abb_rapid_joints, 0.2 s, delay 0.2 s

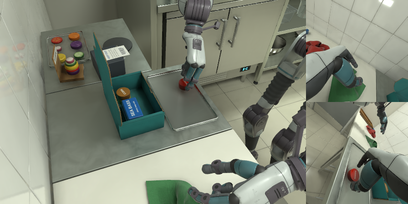R joints 32 55 -33 131 48 -62 -15, 522 -177 42, 25 -12 -96, 45 89 0, 41, tips 21 16 153, 21 101 155, 9 55 92. L joints 37 19 2 105 42 -63 50, 798 227 168, 34 -77 -54, -91 -41 1, 25, tips 21 -27 153, 22 -89 155, 9 -54 93. Torso joints 518. Base. Camera 1026 397 670, -37 -60 -71, -85 53 -1
T_ROB_R: MoveAbsJ [31.5,54.6,-32.9,131.5,47.5,-62.1,-15.4], vmax, fine, tool0;
T_ROB_R: g_MoveTo 40.9;
T_ROB_R: Set_thumb [21.0,16.4,153.2];
T_ROB_R: Set_index [21.3,100.7,154.9];
T_ROB_R: Set_middle [8.8,54.6,92.4];
T_ROB_L: MoveAbsJ [36.9,19.2,2.0,104.5,41.7,-62.9,50.2], vmax, fine, tool0;
T_ROB_L: g_MoveTo 24.5;
T_ROB_L: Set_thumb [21.5,-26.5,153.0];
T_ROB_L: Set_index [22.3,-88.6,154.8];
T_ROB_L: Set_middle [8.8,-54.3,93.0];
Set_torso [517.8];
Set_base [0.0,0.0,0.0];

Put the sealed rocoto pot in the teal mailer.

T_ROB_R: MoveAbsJ [30.2,54.3,-33.5,130.3,46.1,-60.3,-16.1], vmax, fine, tool0;
T_ROB_R: g_MoveTo 32.3;
T_ROB_R: Set_thumb [21.0,21.9,153.2];
T_ROB_R: Set_index [21.3,92.9,154.9];
T_ROB_R: Set_middle [8.9,54.5,92.0];
T_ROB_L: MoveAbsJ [36.9,19.2,2.0,104.5,41.7,-62.8,50.1], vmax, fine, tool0;
T_ROB_L: g_MoveTo 15.0;
T_ROB_L: Set_thumb [21.4,-33.2,153.0];
T_ROB_L: Set_index [23.1,-81.9,154.9];
T_ROB_L: Set_middle [8.6,-54.5,93.3];
Set_base [-0.1,0.0,0.0];
